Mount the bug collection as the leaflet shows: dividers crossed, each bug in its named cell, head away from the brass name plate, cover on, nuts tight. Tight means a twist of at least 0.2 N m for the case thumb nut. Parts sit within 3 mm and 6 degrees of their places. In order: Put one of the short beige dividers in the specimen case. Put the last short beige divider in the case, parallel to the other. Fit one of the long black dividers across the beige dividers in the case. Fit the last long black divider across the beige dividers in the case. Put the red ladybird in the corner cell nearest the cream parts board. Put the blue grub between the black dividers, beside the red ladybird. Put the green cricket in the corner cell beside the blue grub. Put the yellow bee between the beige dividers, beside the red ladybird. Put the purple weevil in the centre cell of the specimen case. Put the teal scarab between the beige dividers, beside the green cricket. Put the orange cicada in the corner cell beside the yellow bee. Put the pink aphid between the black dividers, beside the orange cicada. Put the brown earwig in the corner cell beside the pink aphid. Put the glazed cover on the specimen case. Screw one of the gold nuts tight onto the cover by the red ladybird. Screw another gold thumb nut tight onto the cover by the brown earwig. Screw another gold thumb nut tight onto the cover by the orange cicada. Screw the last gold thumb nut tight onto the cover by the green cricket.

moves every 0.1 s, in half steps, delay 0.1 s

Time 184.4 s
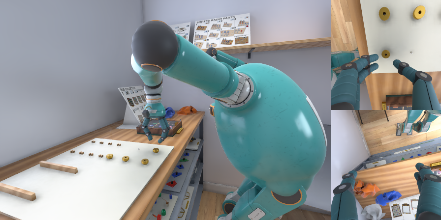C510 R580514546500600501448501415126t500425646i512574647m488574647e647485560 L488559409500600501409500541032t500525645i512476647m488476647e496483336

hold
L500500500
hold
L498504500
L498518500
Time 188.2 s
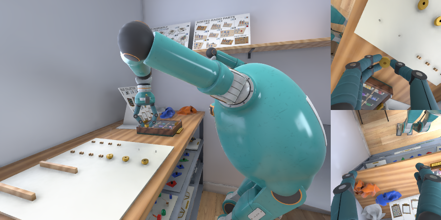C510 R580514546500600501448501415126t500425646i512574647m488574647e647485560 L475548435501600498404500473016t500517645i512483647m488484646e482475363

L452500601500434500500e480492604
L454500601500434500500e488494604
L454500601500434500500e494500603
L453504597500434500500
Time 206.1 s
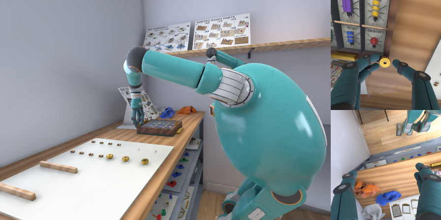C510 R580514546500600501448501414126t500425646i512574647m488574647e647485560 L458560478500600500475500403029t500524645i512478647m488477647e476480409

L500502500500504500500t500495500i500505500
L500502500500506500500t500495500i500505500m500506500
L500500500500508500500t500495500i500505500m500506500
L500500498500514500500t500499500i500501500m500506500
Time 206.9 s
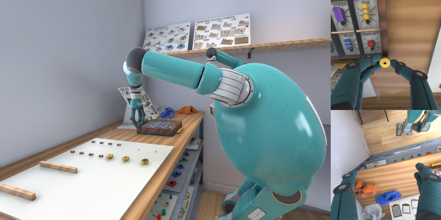C510 R580514546500600501448501415126t500425646i512574647m488574647e647485560 L458560478500600500449500414018t500518645i512483646m488484647e475481408

L500500500500604502500
L500500500500604502500e498506498
L500500500498604500500m500511496
L500500500498606502500
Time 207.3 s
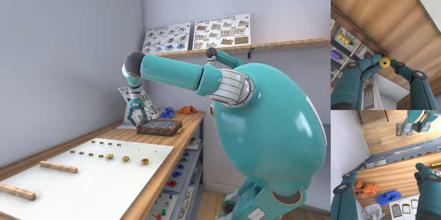C510 R580514546500600501448501414126t500425646i512574647m488574647e647485560 L458560479500600501404500473016t500517645i512483646m488484646e474484407

L500500500500606502500
L500500500500604500500
L500500500500604500500
L500500498500604502500
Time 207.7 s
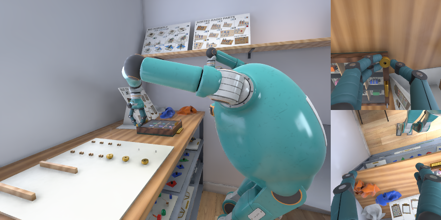C510 R580514546500600501448501415126t500425646i512574647m488574647e647485560 L458560479500600500413500550016t500517645i512483646m488484646e473488407

L500500498500604502500e498508496
L500500498500604502500
L500500498500606500500
L500500498500606500500
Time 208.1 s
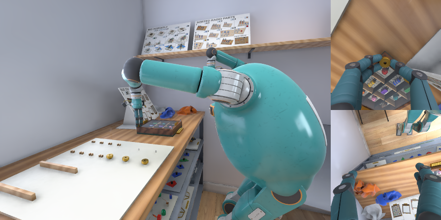C510 R580514546500600501448501415126t500425646i512574647m488574647e647485560 L458560479500600500464500593016t500517645i512483646m488484646e473490407

L500500498500604502500e498506498
L500500498500604502500
L500500498500604502500
L500500498500604500500
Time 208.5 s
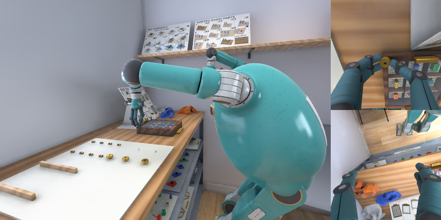C510 R580514546500600501448501414126t500425646i512574647m488574647e647485560 L459561479500600500550500587016t500517645i512484646m488485646e472492406

L500500498500604500500e500502498
L500500498500606500500
L500500498500606502500
L500500498500604502500
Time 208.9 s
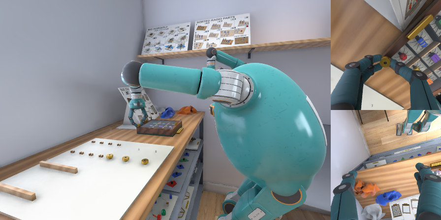C510 R580514546500600501448501415126t500425646i512574647m488574647e647485560 L459561479500600500597500526016t500517645i512484646m488485646e472493406

L500500498500604500500t500488495i500508497m500508497
L500500498500604500500t500490496i500507498m500506498
L500500498500604500500t500488495i500509497m500508497e500500498
L500500498500606500500t500487495i500510497m500509497
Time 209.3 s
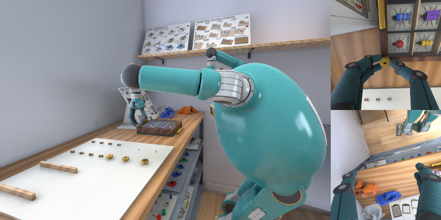C510 R580514546500600501448501414126t500425646i512574647m488574647e647485560 L459561478500600500587500450016t500517645i512483646m488484646e471496405

L498500500500598500500t500487494i500511496m500510496
L500500500500560500500t500489496i500509497m500509497
L500500500500522500500t500491497i500508498m500507498
hold
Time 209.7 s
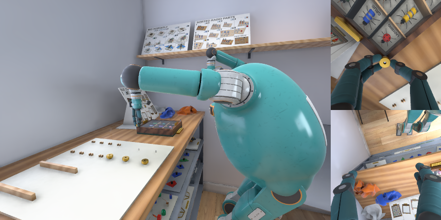C510 R580514546500600501448501414126t500425646i512574647m488574647e647485560 L458561478500600500539500408016t500517645i512483646m488484646e471496405

hold
L502500500500498500500t500493497i500506498m500505498
L502500500500494500500t500498499i500502499m500502499
L500498500500486500500t500501500i500499500m500499500
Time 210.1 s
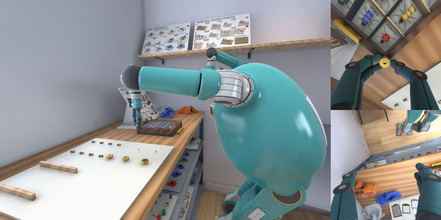C510 R580514546500600501448501415126t500425646i512574647m488574647e647485560 L458561478500600500537500407017t500517645i512483647m488484646e471496405

L500496500500472500500t500502500i500498500m500498500
L502496500500440500500t500503500i500497500m500497500
L502498500500412500500t500504500i500496500m500497500
L500500500500398500500t500503500
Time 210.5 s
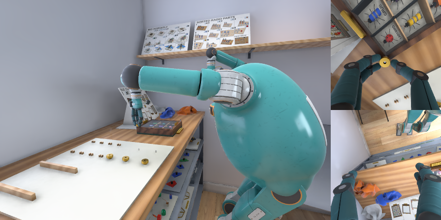C510 R580514546500600501448501415126t500425646i512574647m488574647e647485560 L459560478500600500559500419022t500520645i512480647m488481647e471496405

L500500502500394498500m500498500e502488504
L500500502500394498500t500501500m500498500
L500500502500396500500
L500500502500396500500t500501500
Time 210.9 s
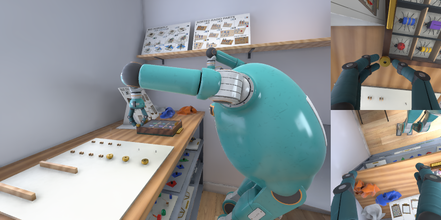C510 R580514546500600501448501415126t500425646i512574647m488574647e647485560 L459560478500600500599500484028t500523645i512477647m488478647e472494405

L500500502500396500500
L498500502500394500500
L498500502500394498500e504484504
L498500502500396498500
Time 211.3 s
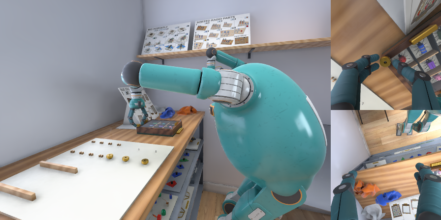C510 R580514546500600501448501414126t500425646i512574647m488574647e647485560 L459560479500600500581500559029t500523645i512477647m488478647e472493406

L500500500500396500500
L500500500500396500500
L498498500500396500500
L498500500500394498500
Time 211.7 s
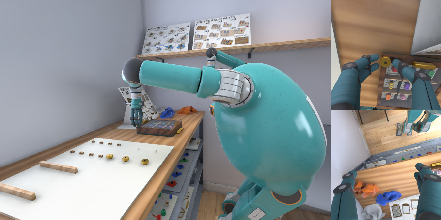C510 R580514546500600501448501414126t500425646i512574647m488574647e647485560 L458560479500600500515500599029t500524645i512477647m488478647e473490406

L498502500500394498500
L498500500500396500500
L500498498500396500500e504482502
L500500498500394500500
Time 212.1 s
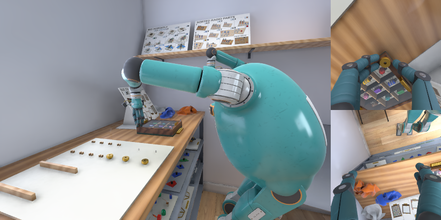C510 R580514546500600501448501414126t500425646i512574647m488574647e647485560 L458560479500600500448500586029t500524645i512477647m488478647e473489407

L498500498500394500500
L500500498500396498500
L500500498500396498500
L500500500500396500500
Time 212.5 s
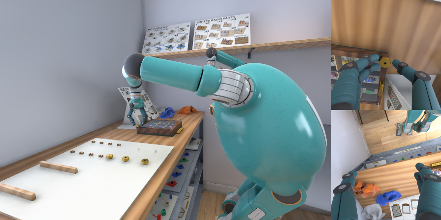C510 R580514546500600501448501415126t500425646i512574647m488574647e647485560 L458560478500600500401500514029t500524645i512477647m488478647e474486407

L500500500500396500500e506482503
L502500498500396498500
L502500498500394498500
L502500500500394500500
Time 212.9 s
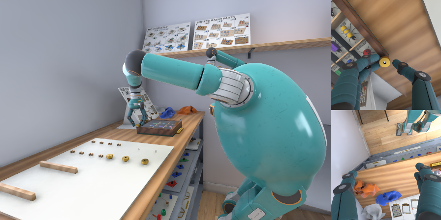C510 R580514546500600501448501415126t500425646i512574647m488574647e647485560 L458560478500600500420500440029t500524645i512477647m488478647e475483408

L502500500500402500500
L500500500500440498500
L500500500500478500500
hold
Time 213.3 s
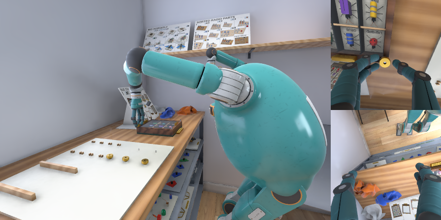C510 R580514546500600501448501414126t500425646i512574647m488574647e647485560 L458560478500600500473500404029t500524645i512477647m488478647e476481409

hold
L498500498500504500500t500496500i500504500m500505500
Li500505500
L498502500500504498500t500496500i500505500m500505500
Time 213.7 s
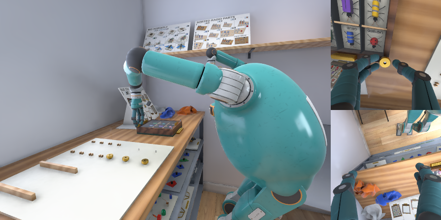C510 R580514546500600501448501414126t500425646i512574647m488574647e647485560 L458560478500600500474500403028t500523645i512478647m488478647e476480408

L500502500500506498500t500496500i500505500m500506500
L500500500500516500500t500496501i500501500m500506500
L500500498500528502500t500501500i500501499m500501499
L500502498500558500500t500495498i500505498m500505498
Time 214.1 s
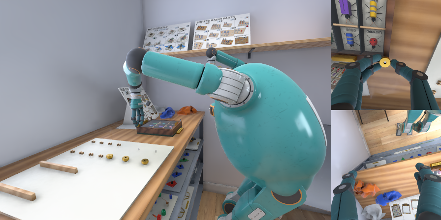C510 R580514546500600501448501415126t500425646i512574647m488574647e647485560 L458560478500600500468500405019t500519646i512482647m488483647e476481408

L498502500500588500500t500489495i500511496m500509496e498506498
L498500500500604500500t500485494i500513496m500512495
L500500500500606502500t500487495
L500500500500604502500m500512496
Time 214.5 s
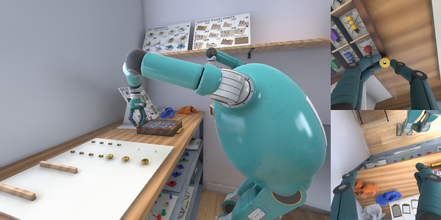C510 R580514546500600501448501415126t500425646i512574647m488574647e647485560 L458560478500600500421500439017t500517645i512483646m488484646e475483408

L500500500500604502500
L500500500500604500500
L500500500500606500500
L500500500500606502500
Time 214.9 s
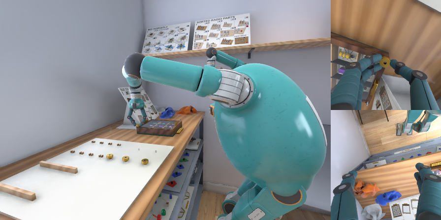C510 R580514546500600501448501415126t500425646i512574647m488574647e647485560 L458560479500600500401500512016t500517645i512483646m488484646e474486407

L500500500500604502500e498508500
L500500500500604502500
L500500500500606502500
L500500498500606500500
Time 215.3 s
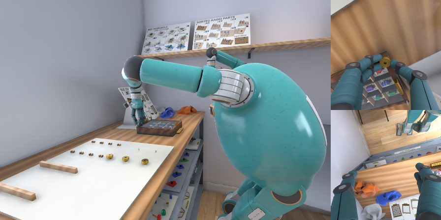C510 R580514546500600501448501415126t500425646i512574647m488574647e647485560 L458560479500600500431500573016t500517645i512484646m488485646e473489407

L500500498500604500500
L500500500500604502500e500502496
L500500500500604502500
L500500500500604502500
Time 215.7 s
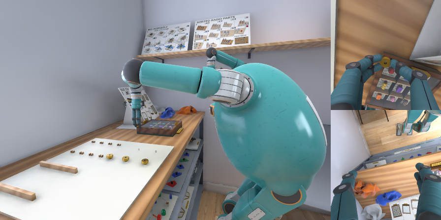C510 R580514546500600501448501414126t500425646i512574647m488574647e647485560 L458561479500600500503500600016t500518645i512484646m488485646e473491407

L500500498500606500500
L500500498500606500500
L500500498500604500500t500485494m500510496
L500500498500604500500e500502496
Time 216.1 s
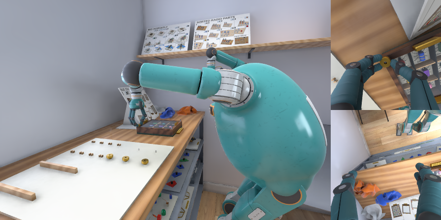C510 R580514546500600501448501414126t500425646i512574647m488574647e647485560 L459561479500600500580500560016t500518645i512484646m488485646e472493406

L500500498500606500500
L500500498500606502500
L500500498502606502500
L500500498500604500500
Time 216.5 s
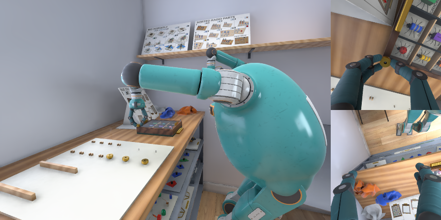C510 R580514546500600501448501415126t500425646i512574647m488574647e647485560 L459561478499600500599500486016t500518645i512484646m488485646e472494405

L500500498500604500500
L500500498500604500500e500500496
L500500498500598500500
L500500498500562500500
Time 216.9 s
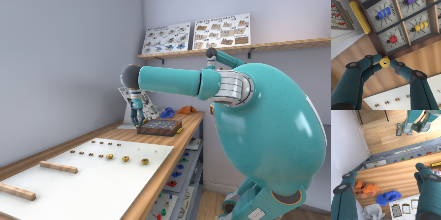C510 R580514546500600501448501414126t500425646i512574647m488574647e647485560 L458561478500600501560500420016t500517645i512483647m488485646e471496405

L500500498500522500500
hold
hold
L500500500500498500500t500493497i500506498m500506498
L500500500500494500500t500501500i500501500m500501500
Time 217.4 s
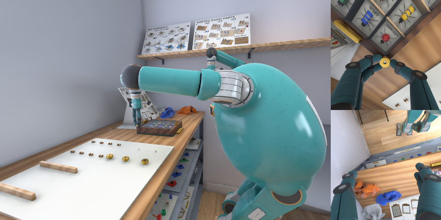C510 R580514546500600501448501415126t500425646i512574647m488574647e647485560 L458561478500600501536500407016t500517645i512483647m488484646e471496404

L500498500500484500500t500501500i500499500m500499500
L500496500498470500500t500502500i500497500m500497500
L502496500498440500500t500503500i500496500m500496500
L502498500500412500500t500504500i500496500
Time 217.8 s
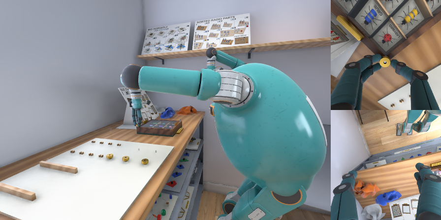C510 R580514546500600501448501414126t500425646i512574647m488574647e647485560 L458560478500600500547500412021t500519645i512481647m488482647e471496405

L502500500500398500500t500503500
L500500502500396498500m500498500
L500500504502396498500t500501500e502488502
L500500502500394500500
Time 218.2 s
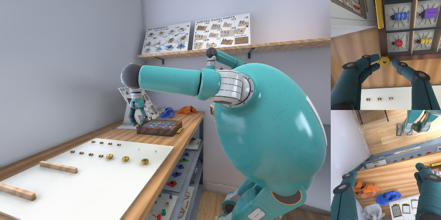C510 R580514546500600501448501414126t500425646i512574647m488574647e647485560 L459560478500600500593500464027t500523645i512478647m488479647e471495405

L500498502500394500500
L500500502500396500500
L498500500500396500500
L498500502500394498500
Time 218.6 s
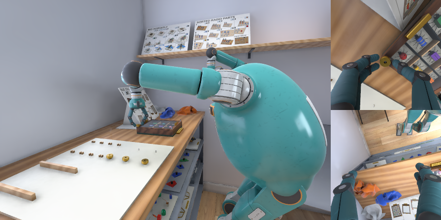C510 R580514546500600501448501414126t500425646i512574647m488574647e647485560 L459560479500600500591500541029t500523645i512477647m488478647e472493406

L498500502500394498500e504486504
L500500502500394500500
L500500500500396500500
L500502500500396498500
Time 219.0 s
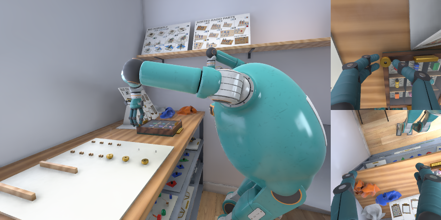C510 R580514546500600501448501415126t500425646i512574647m488574647e647485560 L458560479500600500534500594029t500523645i512477647m488478647e473491406

L498498500500394500500
L498500500500394500500
L498500498500396498500
L498500498500396498500e504484502
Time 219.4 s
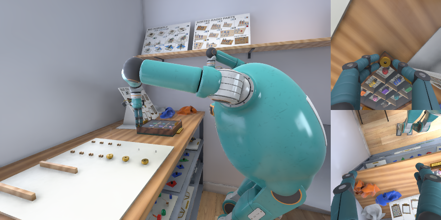C510 R580514546500600501448501414126t500425646i512574647m488574647e647485560 L458560479500600500466500594029t500523645i512477647m488478647e473489407

L498500498500396500500
L500500500500394500500
L500498500500394498500
L500500498500396498500
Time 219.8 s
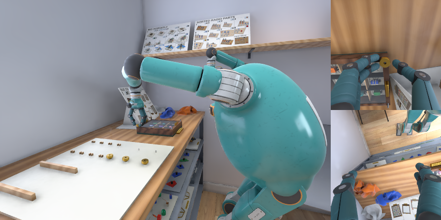C510 R580514546500600501448501415126t500425646i512574647m488574647e647485560 L458560479500600500406500533029t500523645i512477647m488478647e474486407

L500500498500396500500
L500500498500394500500
L502500498500394498500e507480505
L502500498500396498500
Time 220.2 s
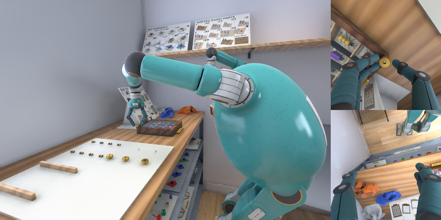C510 R580514546500600501448501415126t500425646i512574647m488574647e647485560 L458560478500600500410500456029t500523645i512477647m488478647e474484407

L502498500500396498500
L502500500500402498500
L500500500500438500500
hold
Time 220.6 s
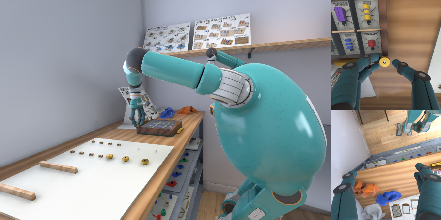C510 R580514546500600501448501415126t500425646i512574647m488574647e647485560 L458560478500600500466500406029t500523645i512477647m488478647e476481408

hold
hold
L500502500t500495500i500506500m500506500
L500504500498502500500
L500504500498504500500t500495500i500506500m500506500
